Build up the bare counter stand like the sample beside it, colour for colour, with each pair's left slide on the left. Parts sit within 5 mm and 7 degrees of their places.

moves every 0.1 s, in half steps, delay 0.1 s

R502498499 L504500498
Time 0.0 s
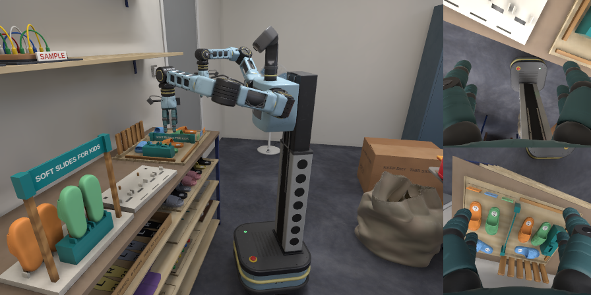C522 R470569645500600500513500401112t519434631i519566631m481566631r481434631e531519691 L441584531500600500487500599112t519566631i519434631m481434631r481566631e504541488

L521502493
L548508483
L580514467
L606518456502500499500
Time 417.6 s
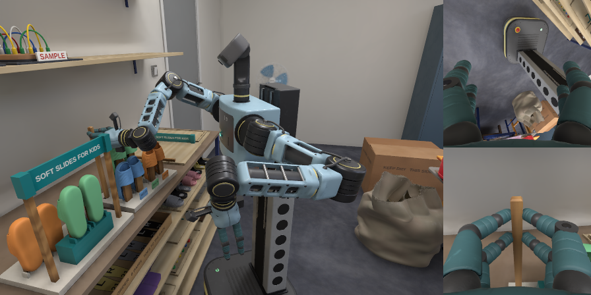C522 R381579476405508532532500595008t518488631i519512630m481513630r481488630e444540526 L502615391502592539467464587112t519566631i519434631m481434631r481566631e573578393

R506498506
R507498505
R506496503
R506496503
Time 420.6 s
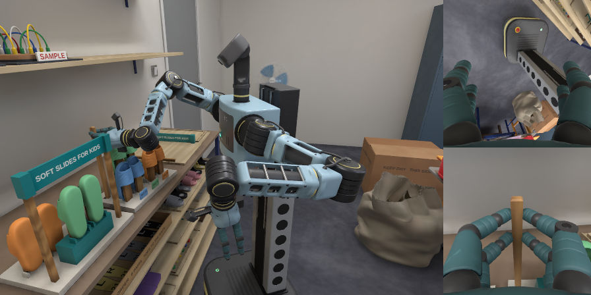C522 R383579476405508531532500595008t519488630i519512630m481512630r481488630e445540526 L502615391502592539467464587112t519566631i519434631m481434631r481566631e573578393

R502496504
hold
hold
hold
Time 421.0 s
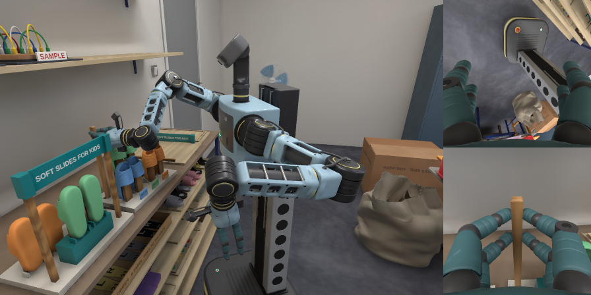C522 R383579476405508531532500595008t519488630i519512630m481512630r481488630e445539526 L502615391502592539467464587112t519566631i519434631m481434631r481566631e573578393

hold
R496496500499500503500
R493494499501500506500
R493494499
hold
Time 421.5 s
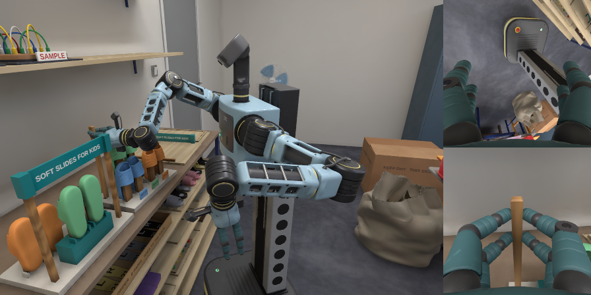C522 R382578475405506532532500595008t519488630i519512630m481512630r481488630e445540526 L502615391502592539467464587112t519566631i519434631m481434631r481566631e573578393

R499498503
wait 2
R502502504
R502506504
R502510504
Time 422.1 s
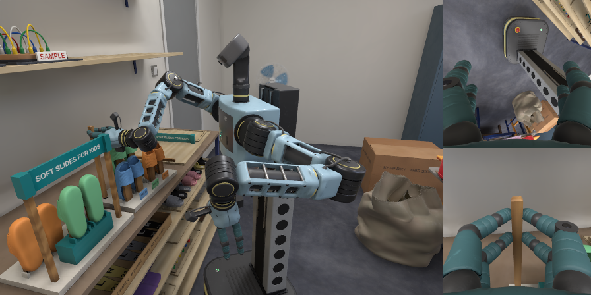C522 R382578475405505532532500595008t519488630i519512630m481512630r481488630e445540526 L502615391502592539467464587112t519566631i519434631m481434631r481566631e573578393

R501512502
R501514502
R502514504
R502514504
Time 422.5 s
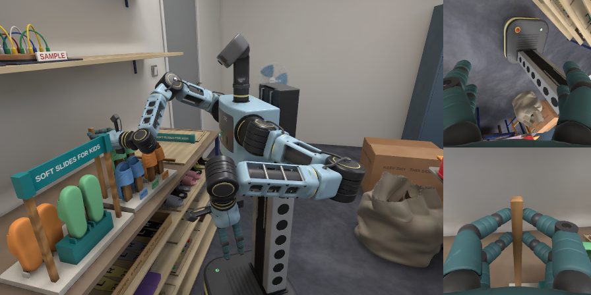C522 R382580475405505532532500595008t519488630i519512630m481513630r481488630e445541525 L502615391502592539467464587112t519566631i519434631m481434631r481566631e573578393

R502514504
R502514504
R501514502
R501512502
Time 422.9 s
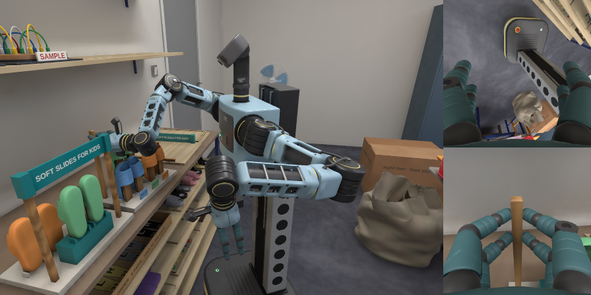C522 R382583475405505532532500595008t519488630i519512630m481512630r481488630e444542524 L502615391502592539467464587112t519566631i519434631m481434631r481566631e573578393

hold
hold
R499500503
R499500503
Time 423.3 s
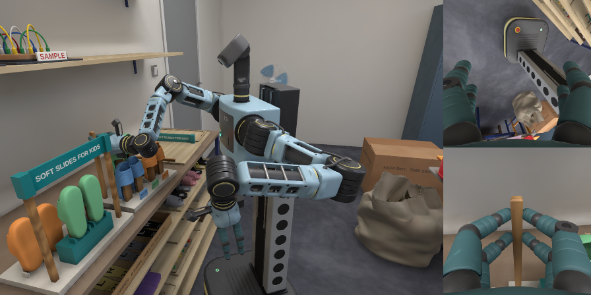C522 R382584475405505532532500595008t519488630i519512630m481512630r481488630e444543524 L503615391502592539467464587112t519566631i519434631m481434631r481566631e573578393

hold
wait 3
R502500504
R503498505t500508497i500487494m500486494r500514494
Rt500503499i500495498m500495498r500505498
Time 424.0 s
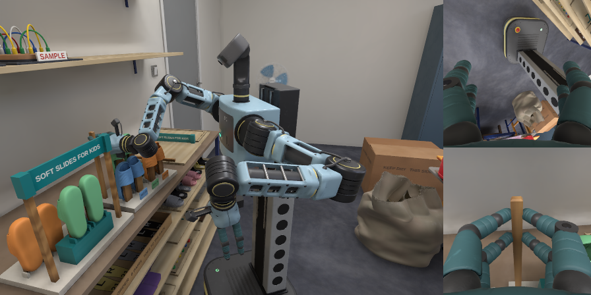C522 R382583475405505532532500595008t519488630i519512630m481513630r481488630e444543524 L502615391502592539467464587112t519566631i519434631m481434631r481566631e573578393

Rt500499500i500501500m500501500r500499500
Rt500498500i500501500m500502500r500498500
Rt500499500m500501500r500499500
Rt500498500i500502500m500502500r500498500
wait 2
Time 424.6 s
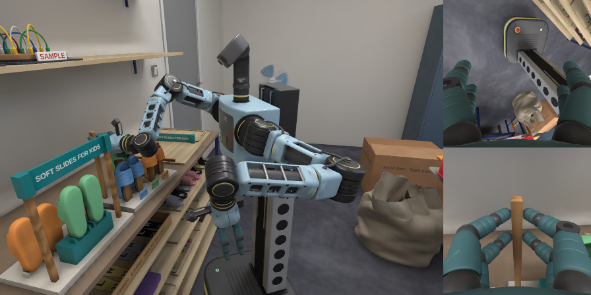C522 R382583476405505532532500595014t519485631i519515631m481515631r481485631e444543525 L502615391502592539467464587112t519566631i519434631m481434631r481566631e573578393

R504500503t500499500i500501500r500499500
R512498498t500499500i500501500m500501500r500499500
R526498493t500499500i500501500r500499500
R538496490m500501500r500499500
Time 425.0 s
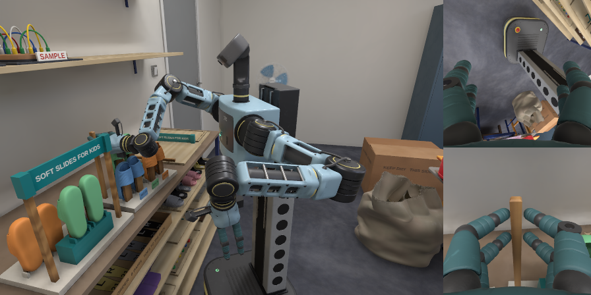C522 R382583475405505532532500595016t519484631i519516631m481516631r481484631e444543524 L502615391502592539467464587112t519566631i519434631m481434631r481566631e573578393

R546496488t500499500i500501500r500499500
R550496486
R551496485
R538496490
